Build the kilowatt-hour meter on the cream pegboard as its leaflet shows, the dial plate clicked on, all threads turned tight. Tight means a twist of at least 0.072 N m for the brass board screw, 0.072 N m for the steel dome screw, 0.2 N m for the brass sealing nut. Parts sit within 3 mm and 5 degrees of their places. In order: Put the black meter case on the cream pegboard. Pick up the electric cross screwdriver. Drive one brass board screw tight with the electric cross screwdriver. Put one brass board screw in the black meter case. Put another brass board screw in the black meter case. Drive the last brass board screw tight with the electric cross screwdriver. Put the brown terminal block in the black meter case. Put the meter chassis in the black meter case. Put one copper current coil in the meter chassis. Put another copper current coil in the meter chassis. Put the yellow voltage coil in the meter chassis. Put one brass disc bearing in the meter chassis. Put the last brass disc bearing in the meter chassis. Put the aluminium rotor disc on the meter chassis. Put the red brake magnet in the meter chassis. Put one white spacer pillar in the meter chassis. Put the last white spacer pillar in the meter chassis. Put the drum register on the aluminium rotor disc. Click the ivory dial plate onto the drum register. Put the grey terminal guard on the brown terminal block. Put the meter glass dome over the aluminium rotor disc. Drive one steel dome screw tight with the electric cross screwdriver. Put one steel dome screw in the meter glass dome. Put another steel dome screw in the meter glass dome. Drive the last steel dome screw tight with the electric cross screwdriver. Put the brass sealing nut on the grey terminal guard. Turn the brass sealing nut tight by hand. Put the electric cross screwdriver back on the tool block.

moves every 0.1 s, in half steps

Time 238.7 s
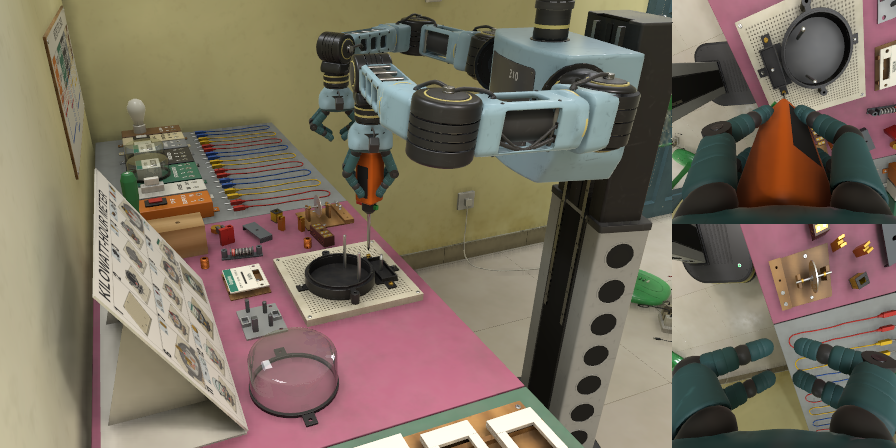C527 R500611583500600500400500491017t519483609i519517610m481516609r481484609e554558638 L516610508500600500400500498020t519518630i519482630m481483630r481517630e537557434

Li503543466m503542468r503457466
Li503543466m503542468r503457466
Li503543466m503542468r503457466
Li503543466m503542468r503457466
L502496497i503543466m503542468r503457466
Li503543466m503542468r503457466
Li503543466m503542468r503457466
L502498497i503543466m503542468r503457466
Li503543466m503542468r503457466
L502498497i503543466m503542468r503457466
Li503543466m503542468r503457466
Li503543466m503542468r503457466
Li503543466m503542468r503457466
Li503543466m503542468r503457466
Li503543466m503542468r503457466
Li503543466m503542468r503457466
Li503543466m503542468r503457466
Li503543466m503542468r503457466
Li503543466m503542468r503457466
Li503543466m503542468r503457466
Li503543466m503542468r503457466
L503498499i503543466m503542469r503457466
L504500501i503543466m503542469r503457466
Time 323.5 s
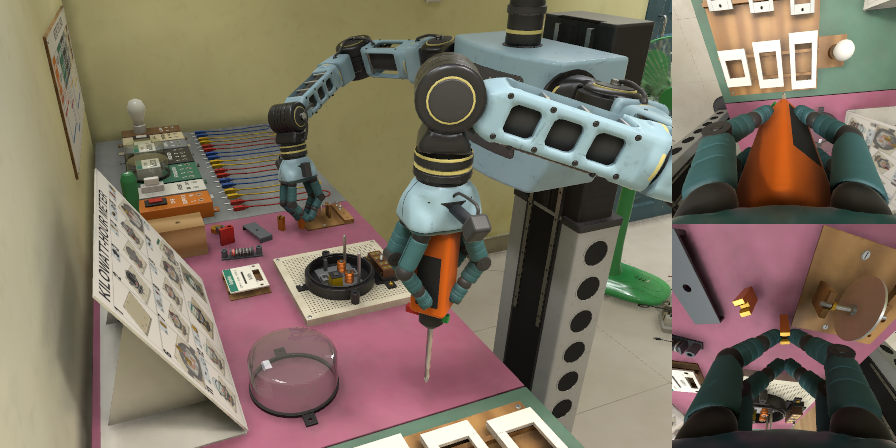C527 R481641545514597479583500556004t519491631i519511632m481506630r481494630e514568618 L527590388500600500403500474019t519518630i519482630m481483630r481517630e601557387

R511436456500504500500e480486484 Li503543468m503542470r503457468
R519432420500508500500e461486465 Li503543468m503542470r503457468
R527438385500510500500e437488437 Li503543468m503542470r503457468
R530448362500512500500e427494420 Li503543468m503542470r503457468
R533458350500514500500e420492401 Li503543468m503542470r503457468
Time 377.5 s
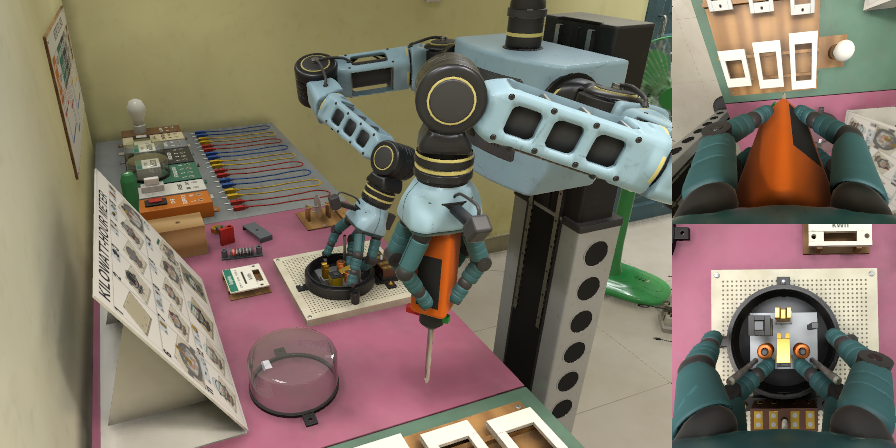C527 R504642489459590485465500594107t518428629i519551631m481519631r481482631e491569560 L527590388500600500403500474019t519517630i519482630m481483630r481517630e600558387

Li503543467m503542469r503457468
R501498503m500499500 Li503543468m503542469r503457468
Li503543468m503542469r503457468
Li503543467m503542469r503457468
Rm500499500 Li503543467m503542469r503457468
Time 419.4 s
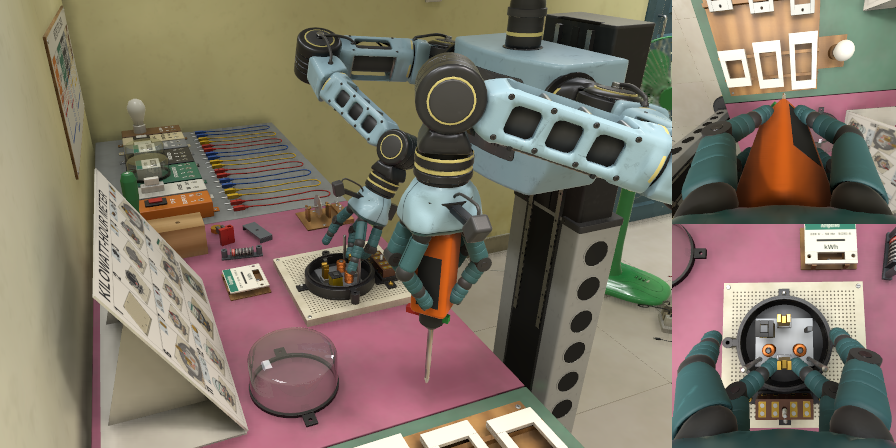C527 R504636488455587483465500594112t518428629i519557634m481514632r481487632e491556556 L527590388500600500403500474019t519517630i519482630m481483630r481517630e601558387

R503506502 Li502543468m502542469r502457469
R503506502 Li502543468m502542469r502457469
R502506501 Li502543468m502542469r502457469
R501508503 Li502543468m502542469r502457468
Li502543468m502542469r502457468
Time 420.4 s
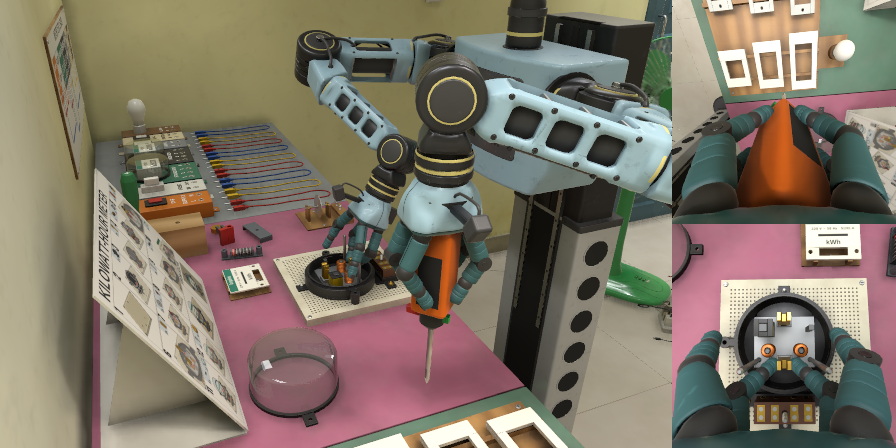C527 R504638488455587483465500594112t518428629i519557634m481514632r481487632e491557556 L528590388500600500403500474019t519517630i519482630m481483630r481517630e601558387

Li502543468m502542469r502457468
Li502543468m502542469r502457469
Li502543468m502542469r502457469
Li502543468m502542469r502457469
Rm500490496r500509496 Li502543468m502542469r502457468
Rm500505500r500492500 Li502543468m502542469r502457468
Rm500508500r500492499 Li502543468m502542469r502457468
Rm500509500r500492499 Li502543468m502542469r502457469
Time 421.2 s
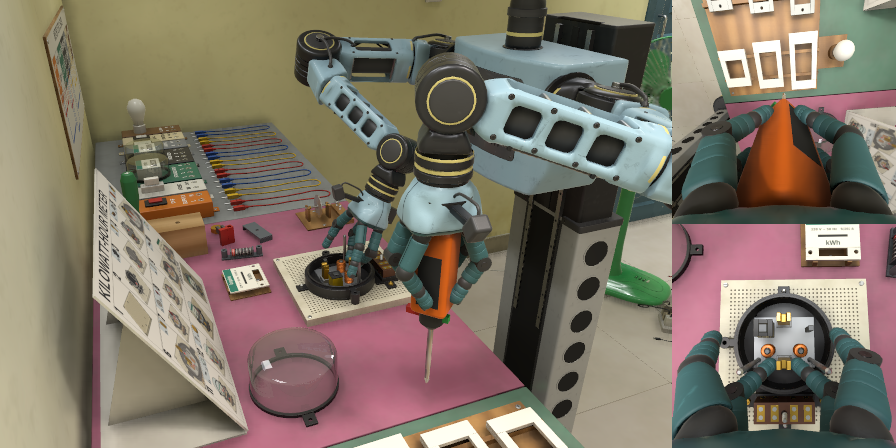C527 R504637489455587483465500594112t518428629i519557634m481515631r481484631e491557556 L527590388500600500403500474019t519517630i519482630m481483630r481517630e601558387

Rm500505500r500497500 Li502543468m502542469r502457469
Rm500499500r500501500 Li502543468m502542469r502457469
Rm500495500r500504501 Li502543468m502542469r502457468
Li502543468m502542469r502457468
Rm500498500r500502500 Li502543468m502542469r502457469
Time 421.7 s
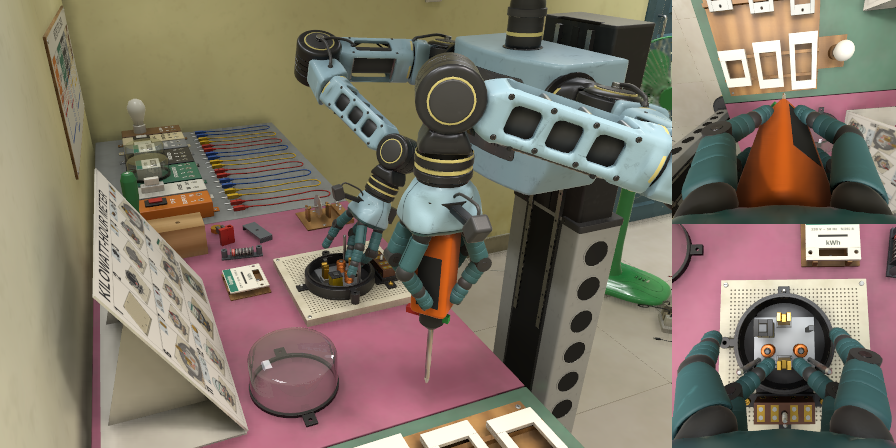C527 R504637488455587483465500594112t518428629i519557634m481517631r481483632e491557556 L527590388500600500403500474019t519517630i519482630m481483630r481517630e601558387

Li502543468m502542469r502457469
Rm500501500r500499500 Li502543468m502542469r502457469
Rr500499500 Li502543468m502542469r502457468
Li502543468m502542469r502457468
Li502543468m502542469r502457468
Li502543468m502542469r502457469
Li502543468m502542469r502457469
R503496502 Li502543468m502542469r502457469
R505488503 Li502543468m502542469r502457468
R507474505 Li502543468m502542469r502457468
R508460506 Li502543468m502542469r502457469
R510446507 Li502543468m502542469r502457469
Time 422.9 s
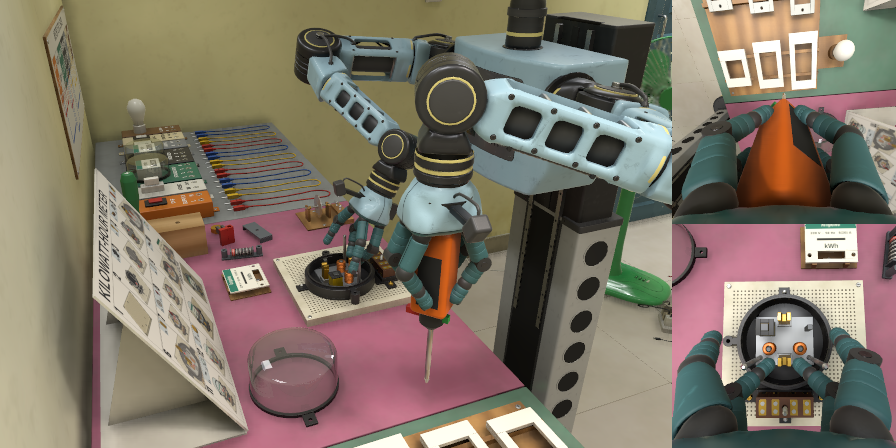C527 R505634489455587483465500594112t518428629i519557634m481518631r481482631e491555557 L527590388500600500403500474019t519517630i519482630m481483630r481517630e601558387

R513436506 Li502543468m502542469r502457469
R511432505 Li502543468m502542469r502457468
R509438504 Li502543468m502542469r502457468
R507454505 Li502543468m502542469r502457468
Li502543468m502542469r502457469
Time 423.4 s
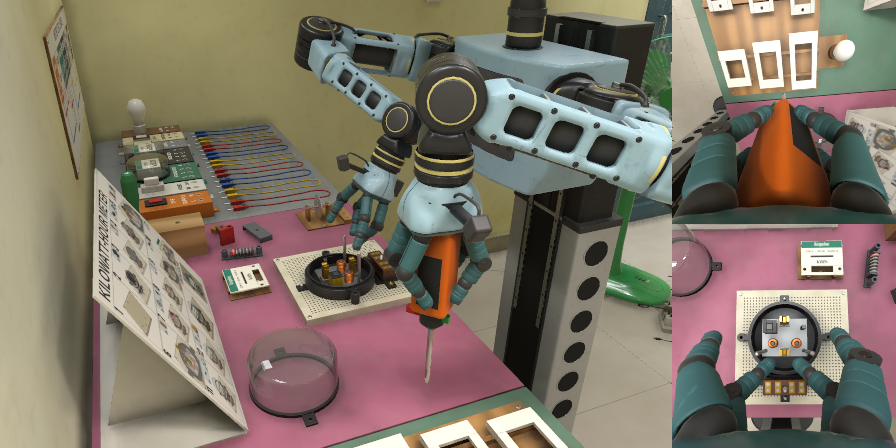C527 R506624489455587483465500594112t518428629i519557634m481518631r481482631e492550559 L527590388500600500403500474019t519517630i519482630m481483630r481517630e601558387

R502488504 Li502543468m502542469r502457469
Li502543468m502542469r502457469
R501498503 Li502543468m502542469r502457468
Li502543468m502542469r502457468
Rt500503502i500503499m500498500r500502500 Li502543468m502542469r502457469
R499498516500496500500t500518503i500496497m500496500r500505500 Li502543468m502542469r502457469
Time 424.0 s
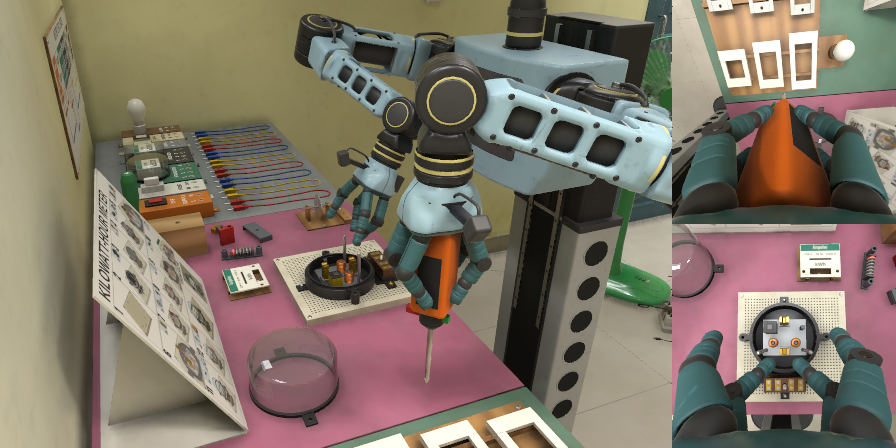C527 R507621489455587483465500594112t518429629i519557634m481518631r481482631e492549560 L527590388500600500403500474019t519517630i519482630m481483630r481517630e601558387

R491500538501488498500t500517502 Li502543468m502542469r502457469
R483502571503474492500i500494498r500503500 Li502543468m502542469r502457468
R475504602506456487500t500510500i500491499 Li502543468m502542469r502457468
R471504623511440484500t500511500i500489500 Li502543468m502542469r502457469
R470504630514428480500t500512500i500489500e565504708 Li502543468m502542469r502457469
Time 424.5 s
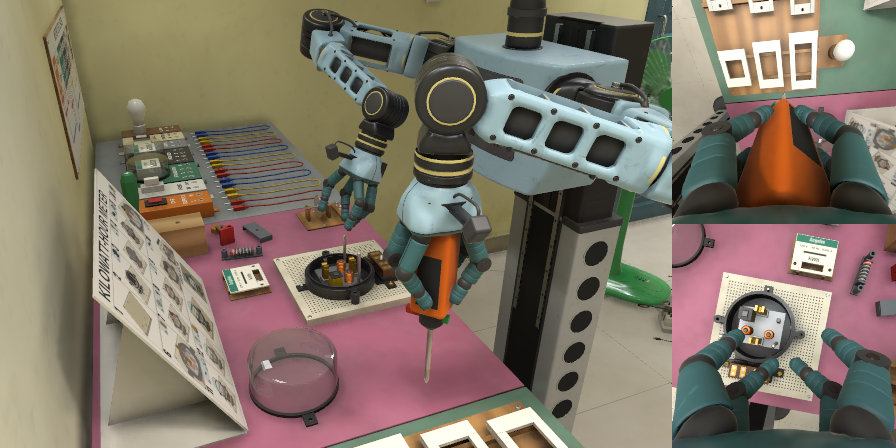C527 R503622502463590478448500585080t518451631i519547631m481514631r481486631e493549581 L527590388500600500403500474019t519517630i519482630m481483630r481517630e601558387

R473504627516424480500t500511500i500489500 Li502543468m502542469r502457468
R474504618518420481500t500511500i500489500 Li502543468m502542469r502457468
R475504614521420483500t500511500i500489500 Li502543468m502542469r502457469
R474504611522418486500t500512500i500488500 Li502543468m502542469r502457469
R473504613524418487500t500512500i500488500 Li502543468m502542469r502457469
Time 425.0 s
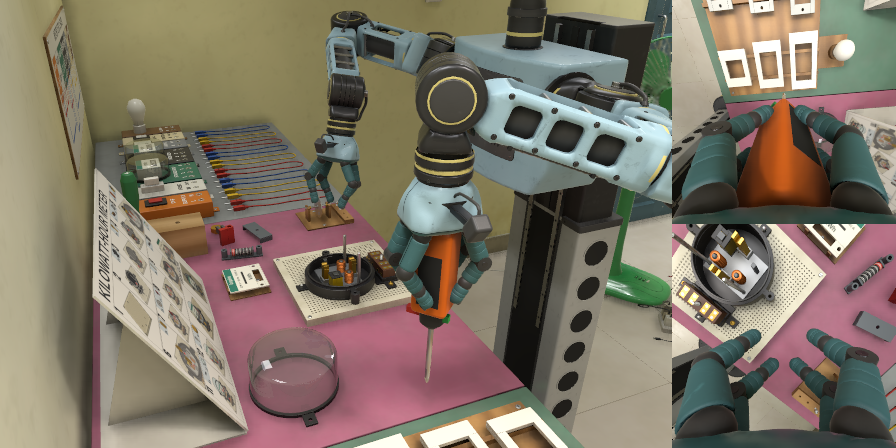C527 R498623525486596476412499547047t518469631i519531632m481514631r481486631e509553613 L528590388500600500403500474019t519517630i519482630m481483630r481517630e601558387

R473506613526418491500t500512500i500487500 Li502543468m502542469r502457468
R472508617527420492500t500513500i500487500 Li502543468m502542469r502457468
R472510622529420496500t500504499i500493498m500494498r500506498 Li502543468m502542469r502457468
R471516623527424499500t500514494i500478490m500478489r500522489 Li502543468m502542469r502457469
R472522622526430501500t500506498i500492497m500493497r500506497 Li502543468m502542469r502457469
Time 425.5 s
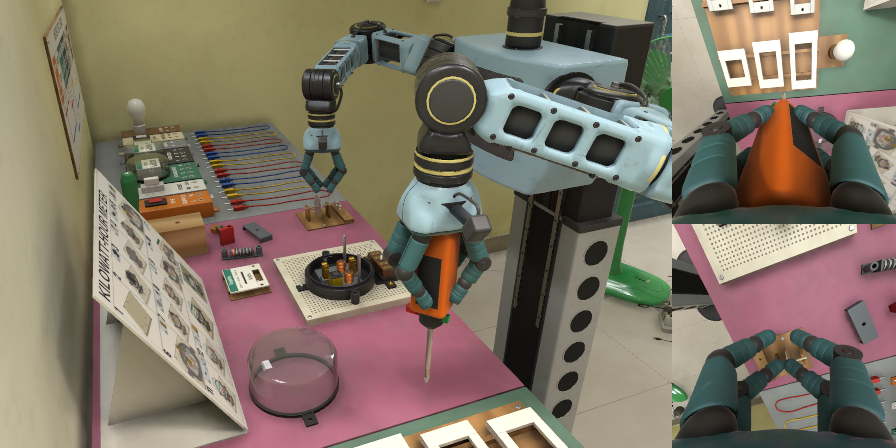C527 R492625550500600490401499490006t518487629i519509627m481506628r481494628e522560624 L527590388500600500403500474019t519517630i519482630m481483630r481517630e601558387

R477530603522442503500t500514495i500481492m500485492r500515492 Li502543468m502542469r502457469
R484536579518458503500t500497503i500506505m500508503r500492503 Li502543468m502542469r502457468
R491532552513474502500t500501500i500497500m500495498r500505498 Li502543468m502542469r502457468
R495522528509486501500t500495503i500509505m500507503r500493503 Li502543468m502542469r502457469
Ri500506503 Li502543468m502542469r502457469
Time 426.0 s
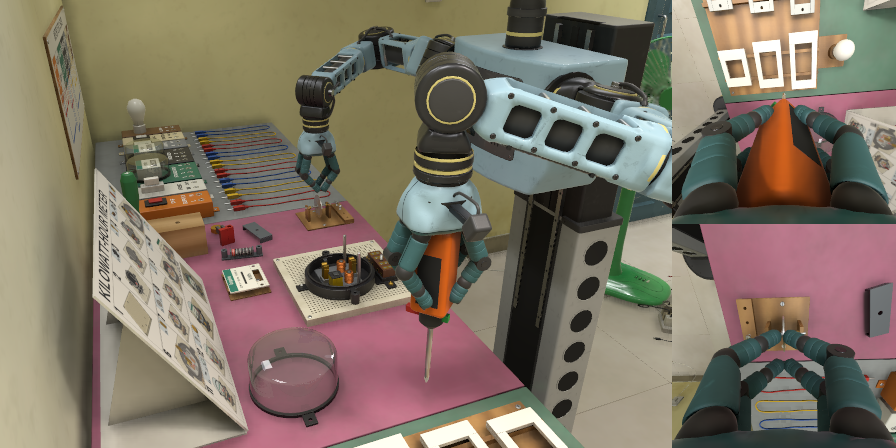C527 R489631562500600499406500467001t518490629i519507628m481507629r481493629e528564628 L527590388500600500403500474019t519517630i519482630m481483630r481517630e600558387

R501504506502498501500 Li502543468m502542469r502457469
Li502543468m502542469r502457468
Li502543468m502542469r502457468
Ri500501500m500501500 Li502543468m502542469r502457468
R501508503 Li502543468m502542469r502457469
R501522503500498500500 Li502543468m502542469r502457469
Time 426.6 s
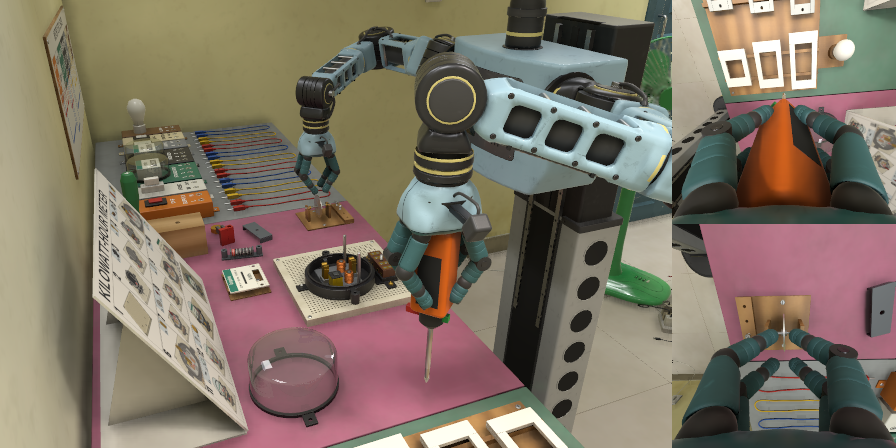C527 R489631563500600500406500466010t518487631i519513631m481513631r481487631e528564628 L527590388500600500403500474019t519517630i519482630m481483630r481517630e601558387

R501536503 Li502543468m502542469r502457469
R502544501 Li502543468m502542469r502457468
R502540501 Li502543468m502542469r502457468
R502530501 Li502543468m502542469r502457469
R503520502 Li502543468m502542469r502457469
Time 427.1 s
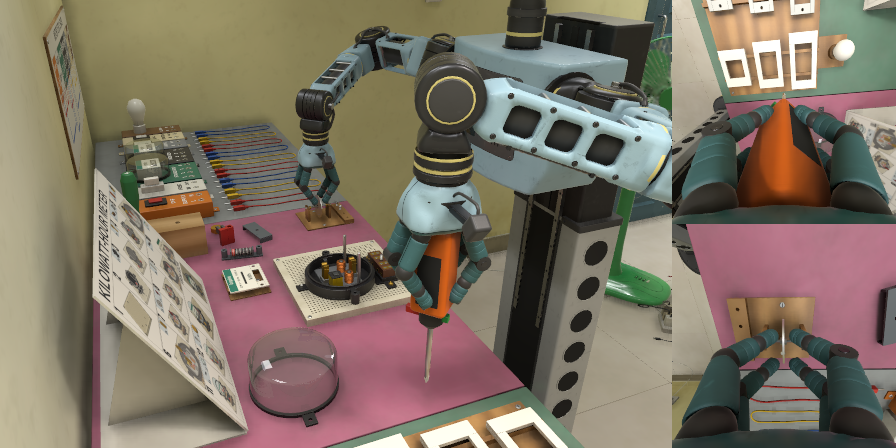C527 R488639563500600500406500465010t518487631i519513631m481513631r481487631e526564627 L527590388500600500403500474019t519517630i519482630m481483630r481517630e601558387

Li502543468m502542469r502457469
Li502543468m502542469r502457468
R502500501 Li502543468m502542469r502457468
Li502543468m502542469r502457468
Li502543468m502542469r502457469
Rt500501500i500498500m500498500r500502500 Li502543468m502542469r502457469
Rt500505500i500494500m500495500r500505500 Li502543468m502542469r502457469
Rm500495500r500505500 Li502543468m502542469r502457468
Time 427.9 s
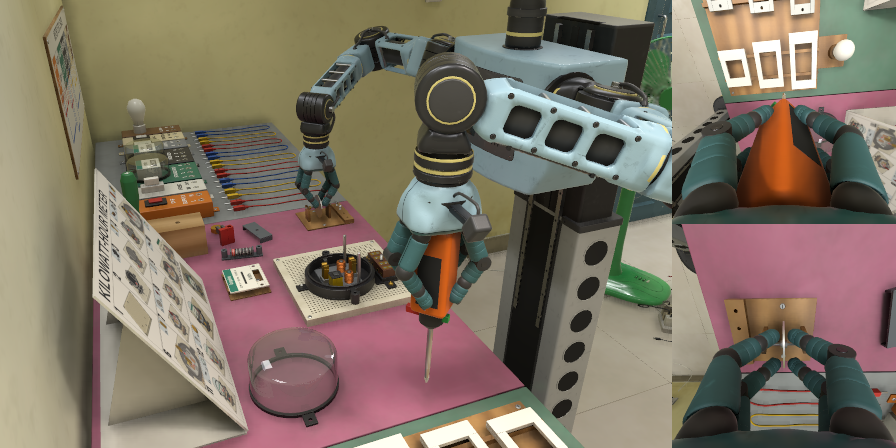C527 R488640563500600500406500465005t518489631i519510631m481511631r481490631e526564627 L527590388500600500403500474019t519517630i519482630m481483630r481517630e601558387

R502498501t500505500i500494500m500494500r500505500 Li502543468m502542469r502457468
Rt500505500i500495500m500494500r500506500 Li502543468m502542469r502457469
Rt500503499i500496498m500496498r500504498 Li502543468m502542469r502457469
Rt500506497i500490495m500491495r500510495 Li502543468m502542469r502457469
Rt500509494i500484491m500485491r500515491 Li502543468m502542469r502457468
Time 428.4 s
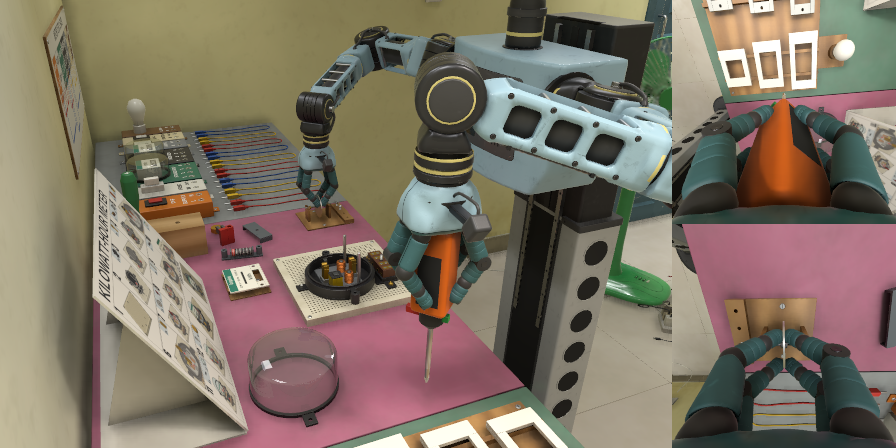C527 R488640563500600500406500465000t518493631i519507631m481507631r481493631e526564627 L527590388500600500403500474019t519517630i519482630m481483630r481517630e601558387

Rt500509495m500485492r500515492 Li502543468m502542469r502457468
R502498501 Li502543468m502542469r502457468
R502494501 Li502543468m502542469r502457469
R502478501 Li502543468m502542469r502457469
R502458501 Li502543468m502542469r502457469
R505438479 Li502543468m502542469r502457468
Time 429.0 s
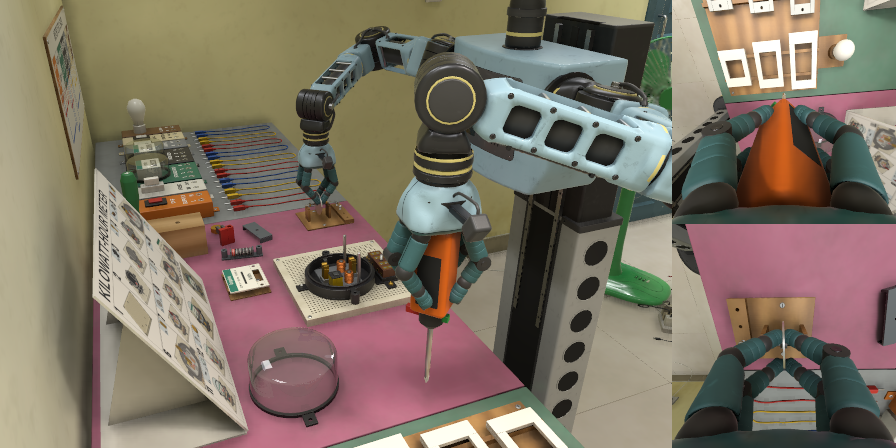C527 R488637563500600500406500465000t518493630i519506631m481507630r481494630e527564627 L527590388500600500403500474019t519517630i519482630m481483630r481517630e601558387

R509426448 Li502543468m502542469r502457468
R516428411 Li502543468m502542469r502457468
R520436380 Li502543468m502542469r502457469
R524448361 Li502543468m502542469r502457469
R526458350 Li502543468m502542469r502457469
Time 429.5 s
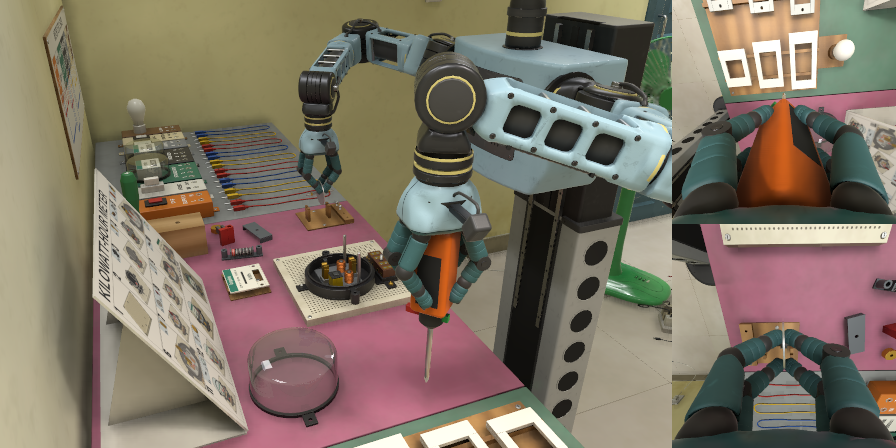C527 R491625547499600501406500465000t518493630i519506631m481507630r481494630e514557618 L527590388500600500403500474019t519517630i519482630m481483630r481517630e600558387

R528464347 Li502543468m502542469r502457468
R528466347 Li502543468m502542469r502457468
R528468344 Li502543468m502542469r502457469
R528472344e438464347 Li502543468m502542469r502457469
R527480341 Li502543468m502542469r502457469
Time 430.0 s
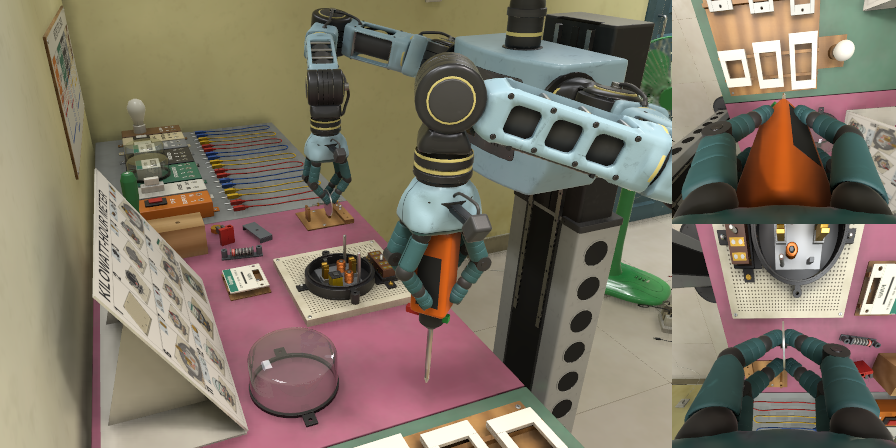C527 R495618517500600501406500465000t518493630i519506631m481507630r481494630e497549592 L527590388500600500403500474019t519517630i519482630m481483630r481517630e601558387

R529490342 Li502543468m502542469r502457468
R526512357497502501500 Li502543468m502542469r502457468
R522538377 Li502543468m502542469r502457469
R516556414 Li502543468m502542469r502457469
R511564449 Li502543468m502542469r502457469
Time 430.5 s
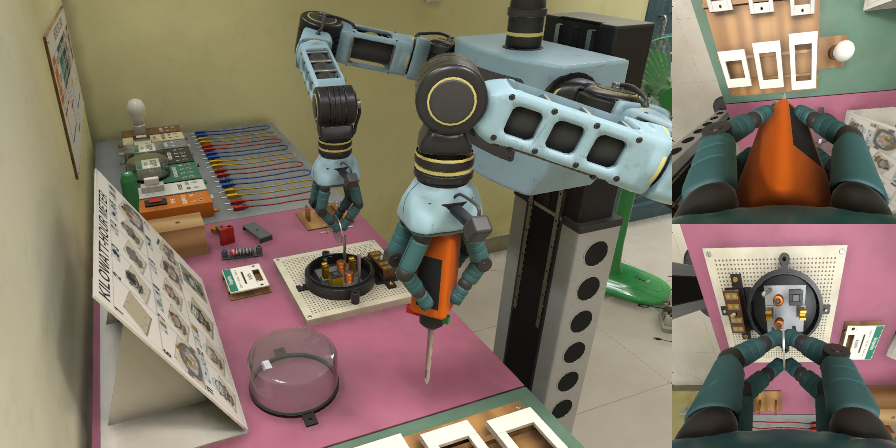C527 R500621490500600502406501466000t518493630i519506631m481507630r481494630e492549564 L527590387500600500403500474019t519517630i519482630m481483630r481517630e601558387

R506552477 Li502543468m502542469r502457468
Li502543468m502542469r502457468
Li502543468m502542469r502457469
R502504501 Li502543468m502542469r502457469
R501502503 Li502543468m502542469r502457469
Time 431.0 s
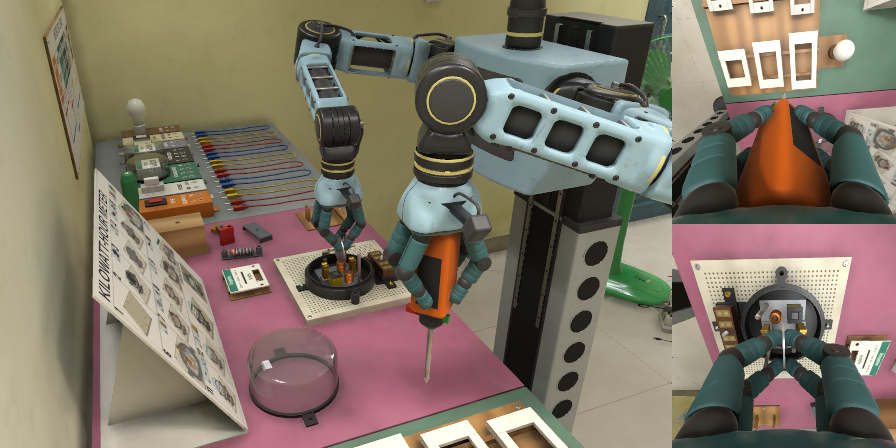C527 R501627487500600501406500466000t518493630i519506631m481507630r481494630e491552560 L527590388500600500403500474019t519517630i519482630m481483630r481517630e601558387

Li502543468m502542469r502457468
Li502543468m502542469r502457468
Li502543468m502542469r502457468
Li502543468m502542469r502457469
R502502501498502499500 Li502543468m502542469r502457469
R502504501 Li502543468m502542469r502457469
R502508501500504500500 Li502543468m502542469r502457468
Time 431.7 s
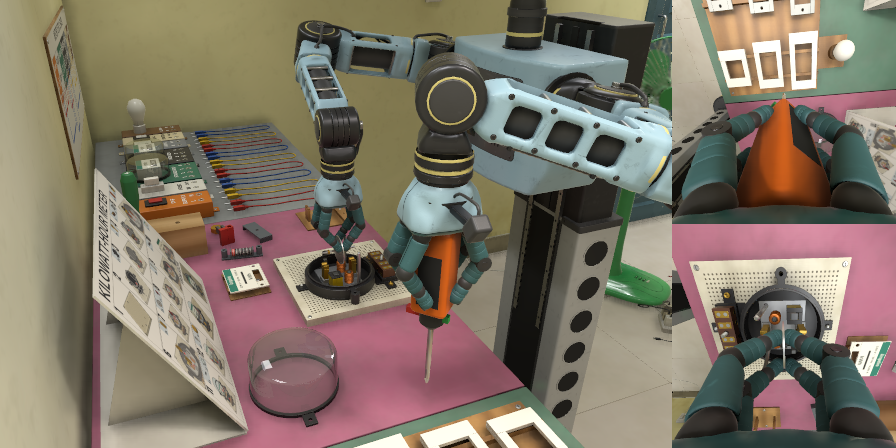C527 R500628487500600500406500466000t518493630i519506631m481507630r481494630e491552561 L527590388500600500403500474019t519517630i519482630m481483630r481517630e601558387

R502508504500502500500 Li502543468m502542469r502457468
R502508504 Li502543468m502542469r502457469
R502506504 Li502543468m502542469r502457469
R501508503 Li502543468m502542469r502457469
R501508503 Li502543468m502542469r502457468
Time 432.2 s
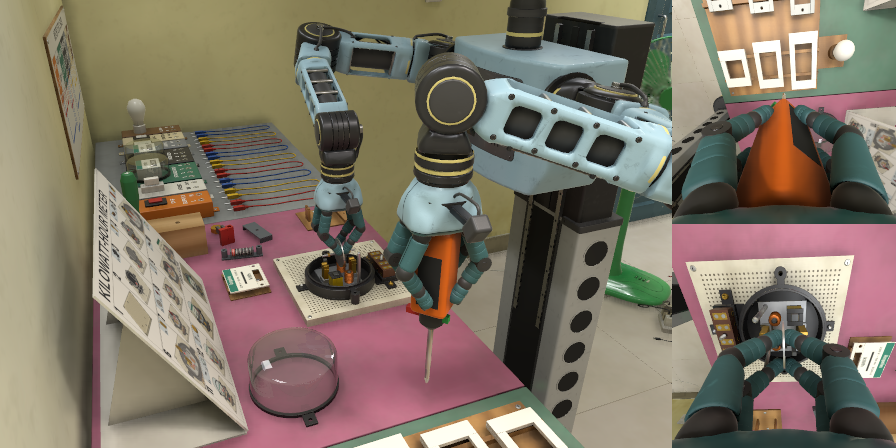C527 R501630487500600500406500467000t518493630i519506631m481507630r481494630e491553560 L527590388500600500403500474019t519517630i519482630m481483630r481517630e601558387

R501510503 Li502543468m502542469r502457468
R502512504 Li502543468m502542469r502457468
R503512502e501498491 Li502543468m502542469r502457469
R502512501e500502493 Li502543468m502542469r502457469
R502512501e500502493 Li502543468m502542469r502457469
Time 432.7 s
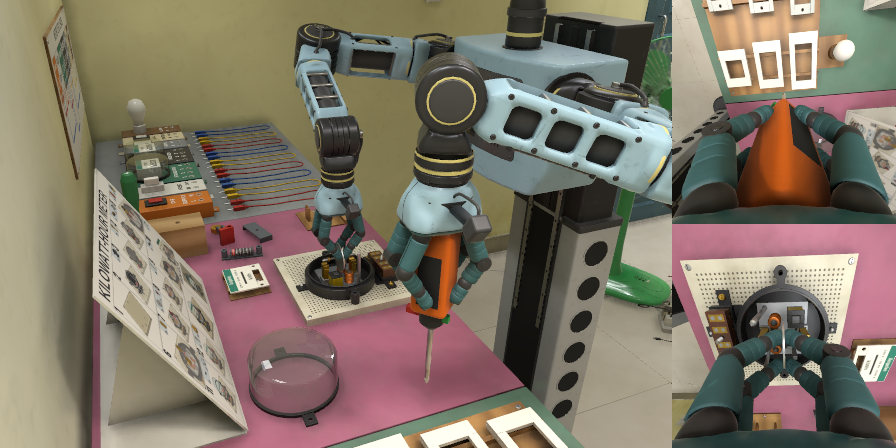C527 R501632487500600500406500467000t518493630i519506631m481507630r481494630e491554560 L527590388500600500403500474019t519517630i519482630m481483630r481517630e601558387

R501512503 Li502543468m502542469r502457468
R501512503 Li502543468m502542469r502457468
R501512503 Li502543468m502542469r502457469
R501510503 Li502543468m502542469r502457469
R502508504 Li502543468m502542469r502457469
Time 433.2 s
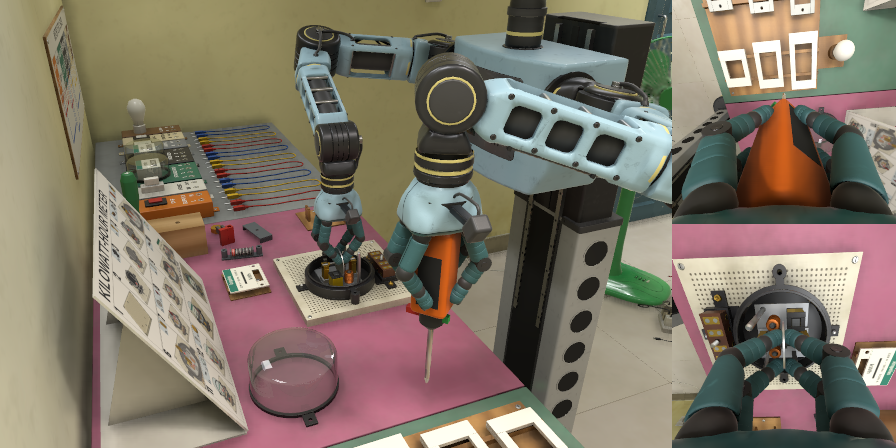C527 R500635487500600500406500467000t518493630i519506631m481507630r481494630e491555559 L527590388500600500403500474019t519517630i519482630m481483630r481517630e601558387

Li502543468m502542469r502457468
Li502543468m502542469r502457468
Li502543468m502542469r502457468
Li502543468m502542469r502457469
Li502543468m502542469r502457469
Li502543468m502542469r502457469
Rt500506498i500490495m500490495r500510495 Li502543468m502542469r502457468
